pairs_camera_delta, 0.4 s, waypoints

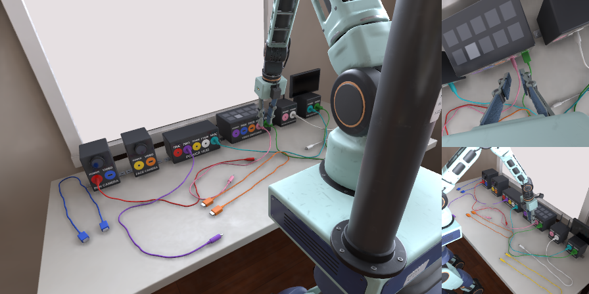R 175 -108 1016, 1 72 70, 93 -26 26, 26. Base. Camera 1303, -10 -86 -50

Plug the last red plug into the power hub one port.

position x=-18 y=+18 z=-37 rotation rx=+2.8 ry=+26.7 rz=+15.6
